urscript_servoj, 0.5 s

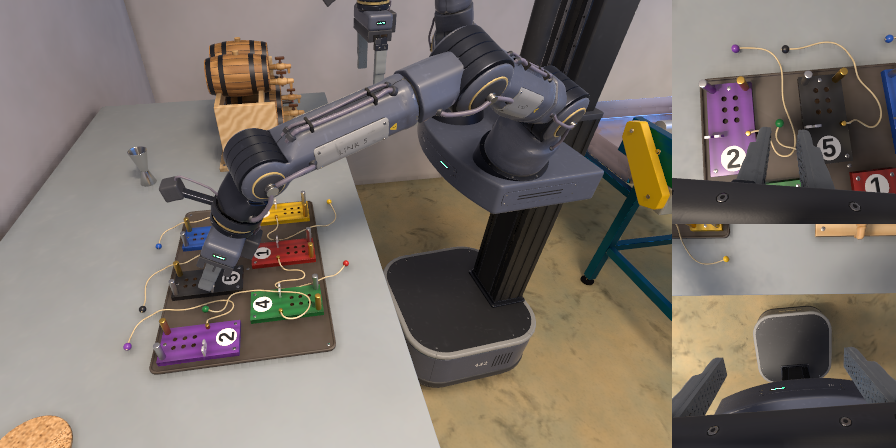R joints -54 28 -14 89 -9 77 44, 376 28 1104, 0 0 -100, 0 -100 0, 110. L joints 19 59 5 38 -9 54 -33, 733 389 941, 44 -12 -89, -26 -97 0, 24. Torso joints 521. Camera 631 845 1391, -16 -75 -64, -98 22 -1
servoj([-0.9435, 0.4876, -0.2470, 1.5534, -0.1530, 1.3468, 0.7627]) # right
rq_move(0) # right
servoj([0.3252, 1.0250, 0.0832, 0.6697, -0.1537, 0.9480, -0.5838]) # left
rq_move(200) # left
set_torso([0.521])

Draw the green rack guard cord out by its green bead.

servoj([0.3315, 1.0320, 0.0885, 0.6707, -0.1496, 0.9304, -0.5911]) # left
